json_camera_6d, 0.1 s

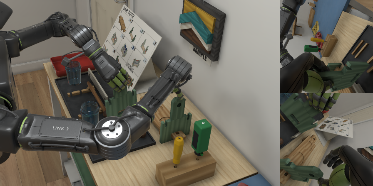R 129 0 1229, 40 59 70, -48 -52 71, 36, tips 15 21 124, 21 73 126, 4 72 125, -12 73 122, -28 75 109. L -78 -23 1268, 47 56 69, -43 -54 73, 10, tips 17 -32 125, 22 -57 127, 4 -56 125, -12 -54 122, -28 -53 109. Base. Camera 916, 2 -82 -57
{"right": {"position": [0.129, 0.000, 1.229], "rotation": [-0.785, 0.615, -0.077, -0.477, -0.519, 0.710], "gripper": 0.036, "thumb": [0.015, 0.021, 0.124], "index": [0.021, 0.073, 0.126], "middle": [0.004, 0.072, 0.125], "ring": [-0.012, 0.073, 0.122], "little": [-0.028, 0.075, 0.109]}, "left": {"position": [-0.078, -0.023, 1.268], "rotation": [-0.773, 0.634, 0.015, -0.427, -0.537, 0.728], "gripper": 0.010, "thumb": [0.017, -0.032, 0.125], "index": [0.022, -0.057, 0.127], "middle": [0.004, -0.056, 0.125], "ring": [-0.012, -0.054, 0.122], "little": [-0.028, -0.053, 0.109]}, "base": [0.000, 0.000, 0.000]}

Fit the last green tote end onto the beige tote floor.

{"right": {"position": [0.120, -0.007, 1.224], "rotation": [-0.869, 0.495, -0.011, -0.353, -0.603, 0.715], "gripper": 0.036, "thumb": [0.015, 0.021, 0.124], "index": [0.021, 0.073, 0.126], "middle": [0.004, 0.072, 0.125], "ring": [-0.012, 0.073, 0.122], "little": [-0.028, 0.074, 0.109]}, "left": {"position": [-0.055, -0.051, 1.292], "rotation": [-0.760, 0.649, 0.018, -0.442, -0.538, 0.718], "gripper": 0.000, "thumb": [0.017, -0.055, 0.117], "index": [0.020, -0.042, 0.121], "middle": [0.004, -0.053, 0.123], "ring": [-0.012, -0.051, 0.121], "little": [-0.027, -0.053, 0.110]}, "base": [0.000, 0.000, 0.000]}
